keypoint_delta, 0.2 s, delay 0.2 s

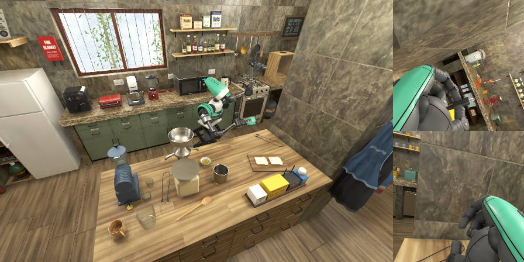R 544 856 1331, 48 69 55, 84 -54 -5, 10, tips 17 29 106, 18 65 107, 6 44 75, -10 40 66, -22 39 60. L 638 437 1661, -29 -4 -96, -92 -29 28, 1, tips 18 -35 106, 20 -56 108, 6 -46 63, -10 -44 56, -23 -42 51. Base. Camera 1155, 0 58 81, 100 0 0

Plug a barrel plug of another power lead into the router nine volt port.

R500500500497503500504498499t500500500i500500500m500500500r500500500l500500500 L501500499503502499495499502t501491496i501509495m500500500r500500500l500500500 B514517570
